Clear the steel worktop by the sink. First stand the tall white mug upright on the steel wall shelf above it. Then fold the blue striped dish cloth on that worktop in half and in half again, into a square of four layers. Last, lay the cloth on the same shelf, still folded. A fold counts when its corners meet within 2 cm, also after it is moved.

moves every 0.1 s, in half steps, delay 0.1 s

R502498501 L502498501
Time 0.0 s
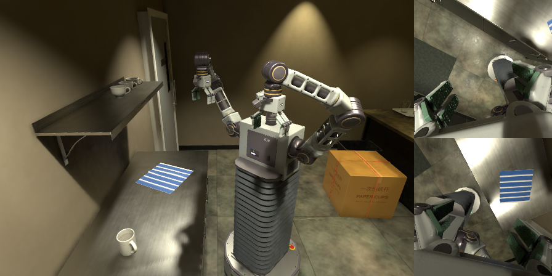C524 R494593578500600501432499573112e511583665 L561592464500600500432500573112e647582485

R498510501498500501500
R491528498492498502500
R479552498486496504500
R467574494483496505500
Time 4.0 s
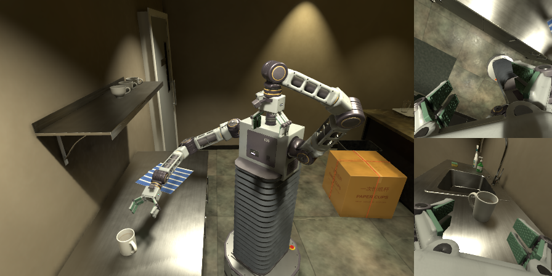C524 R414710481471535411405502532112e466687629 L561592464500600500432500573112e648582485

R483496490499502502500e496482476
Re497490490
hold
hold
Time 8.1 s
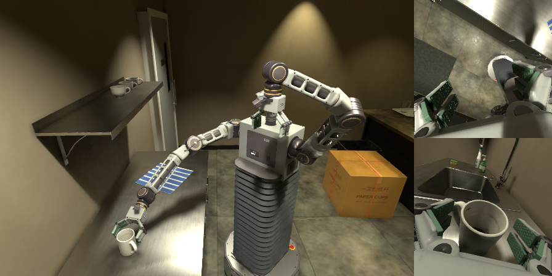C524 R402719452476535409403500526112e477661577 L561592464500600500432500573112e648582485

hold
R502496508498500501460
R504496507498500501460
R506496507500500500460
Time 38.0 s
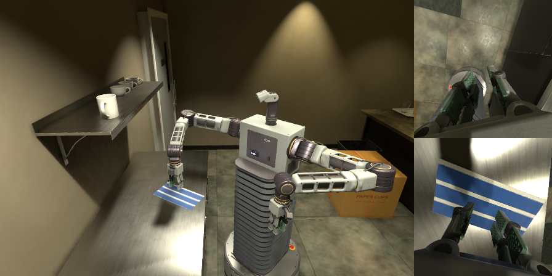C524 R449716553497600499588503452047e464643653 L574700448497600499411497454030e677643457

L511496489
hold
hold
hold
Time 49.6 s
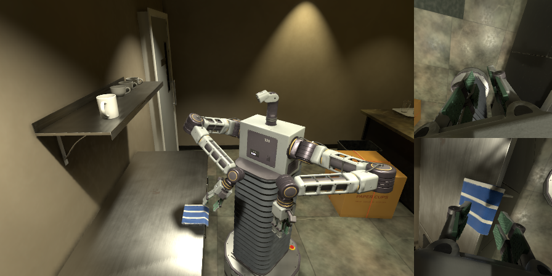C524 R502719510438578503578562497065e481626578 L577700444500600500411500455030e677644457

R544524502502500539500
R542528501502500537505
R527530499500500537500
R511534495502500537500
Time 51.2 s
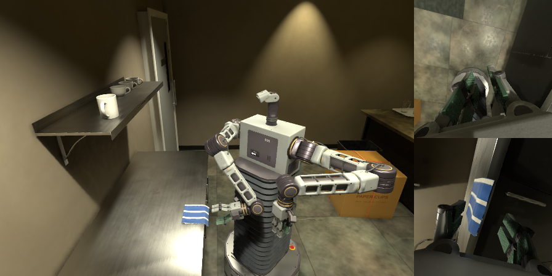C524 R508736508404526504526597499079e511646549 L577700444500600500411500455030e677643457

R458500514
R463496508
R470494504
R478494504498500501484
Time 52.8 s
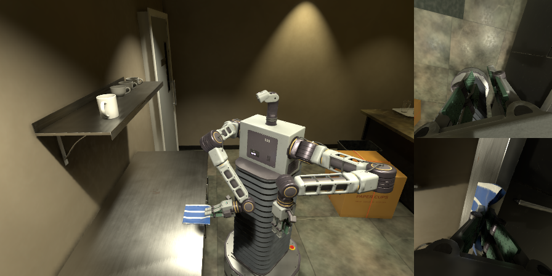C524 R498734510404526504526597499006e505642552 L577700444500600500411500455030e677643457

hold
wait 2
R501494502 L501492504
R501484502e502488499 L501482504e495480497
R501468502e501472498 L499468502e495464497
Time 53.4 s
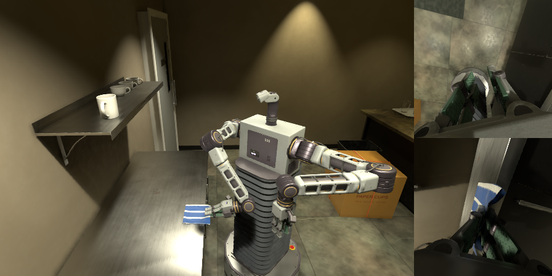C524 R498734510403526504526597499006e505642552 L577700444500600500411500455030e677643457

R499454502e501458498 L499452502e495450497
R499446504e500452500 L501446504e496448499
R501442504e499450502 L501442504e496450499
R501448504e500456500 L501448504e495456497
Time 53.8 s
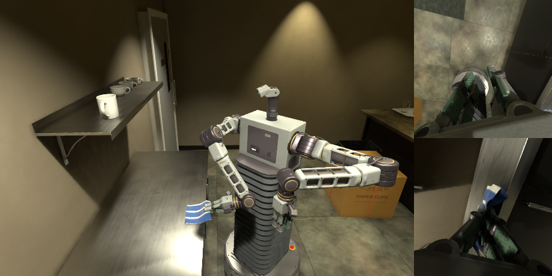C524 R498725510403526504526597499006e505633552 L577691444500600500411500455030e677634457

R501454502e502460499 L501454504e495456497
R501458502e501464498 L501458502e495456497
R501456502e502460499 L499454502e495456497
R499458504e502462499 L499458504e495458497
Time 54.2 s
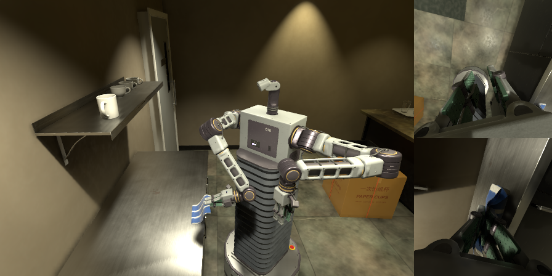C524 R498715510404526504526597499006e505623553 L577681444500600500411500455030e677625457

R499462504e500466500 L501460504e495460497
R499468504e501472498 L501468504e495460497
R501482502e503484495 L501482504e495470497
Le498488499
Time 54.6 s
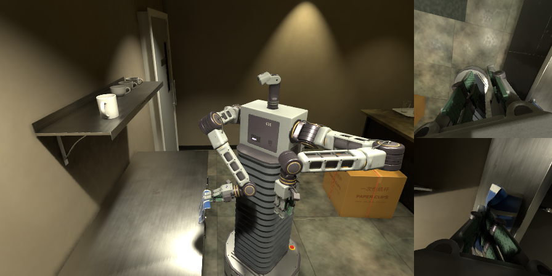C524 R498707510404526504526597499006e505614553 L577673444500600500411500455030e677616457

hold
hold
hold
R499494504
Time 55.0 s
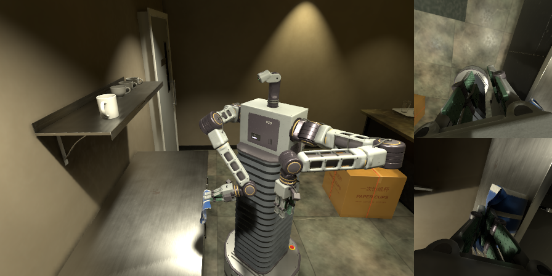C524 R498707510403526504526597499006e505614552 L577673444500600500411500455030e677615457

hold
hold
hold
hold
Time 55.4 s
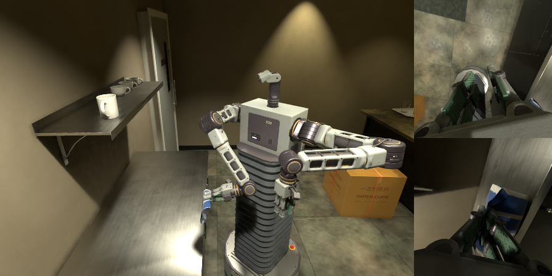C524 R498707510404526504526597499006e505614552 L577673444500600500411500455030e677615457

hold
hold
R486480504
R468464505
R450446505
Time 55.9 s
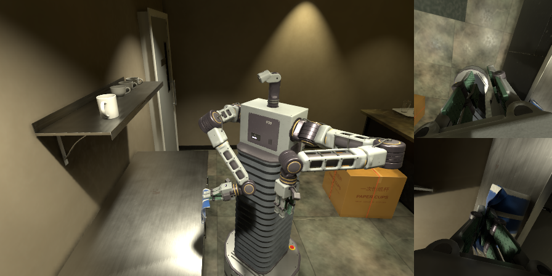C524 R496704510403526504526597499006e504613553 L577673444500600500411500455030e677615457

R442432508
R443418511
R450408516
R460400519499500498500
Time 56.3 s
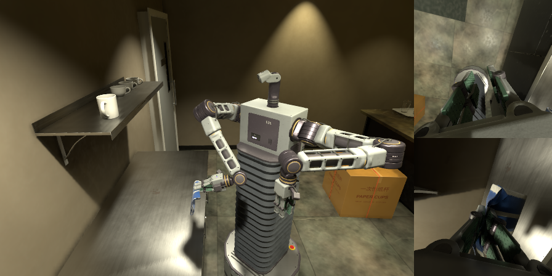C524 R485692511404526504526597499006e498600561 L577673444500600500411500455030e677615457

R469396523
R472394526499500498500
R472392528
R472392528500500500500
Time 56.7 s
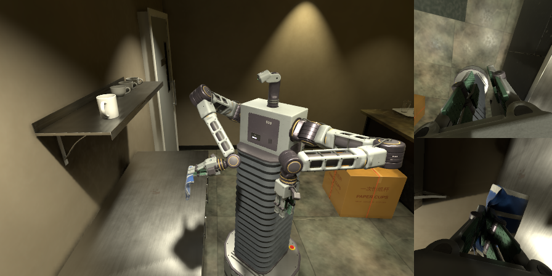C524 R476667516404528503528596499006e493583575 L577673444500600500411500455030e677615457

R472394526502500499500e497438573
R472394526501500498500e500442575
R474394526
R472394526499500498500
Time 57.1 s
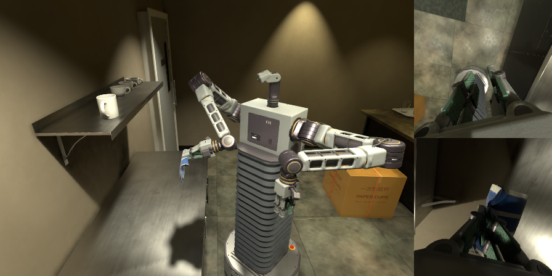C524 R471647521404529503529596500006e492569592 L577673444500600500411500455030e677615457

R470396525
R468394525
R465394524499500498500
R463396525e508482566
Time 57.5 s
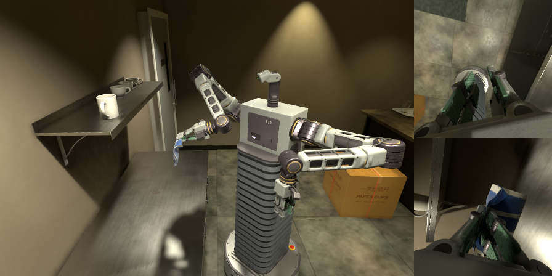C524 R463622526405530503530595500006e492561610 L577673444500600500411500455030e677615457

R461396523e510484559
R461398523498502501500e506490552
R458396522e490504546
R456400520498500499500e480516539
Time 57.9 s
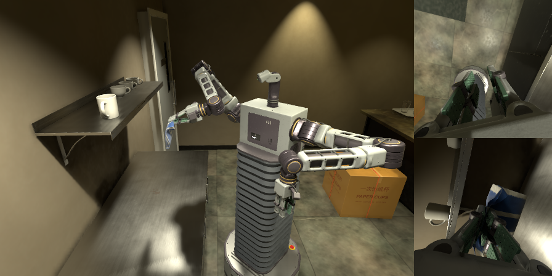C524 R455600531405531503531595499006e493557625 L577672444500600500411500455030e677615457

R452400521
R450400522498502501500
R453398519e495506512
R453400519498502501500e487512506
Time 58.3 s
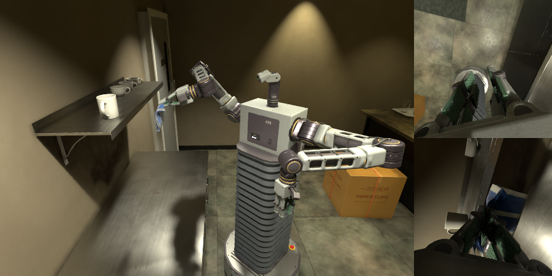C524 R444578534405532504532595498006e491559633 L577672444500600500411500455030e677615457

R451402520
R451402520498502501500
R450402520
R442408522498500499500
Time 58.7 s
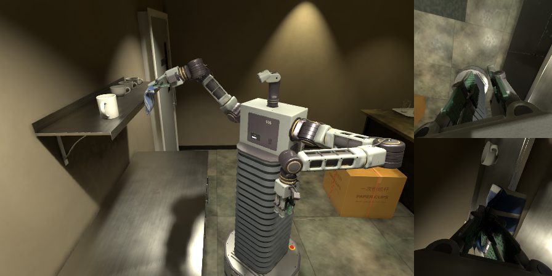C524 R433557538406533505533594497006e491560635 L577672444500600500411500455030e677615457

R433420527499498496500
R419440528501498496500
R405460530500498494500
R396478529501498496500
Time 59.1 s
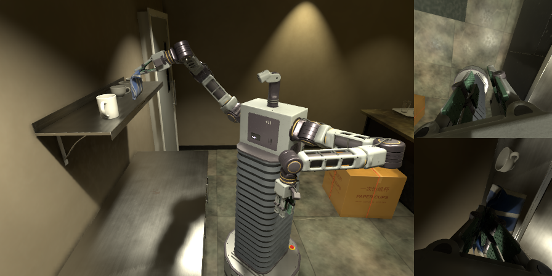C524 R417542543407537505537593497006e491560633 L577672444500600500411500455030e677615457

R395490525501498498500
R400500519501498502500
R404506512502498506500e482516472
R405510507500500508500e484518465
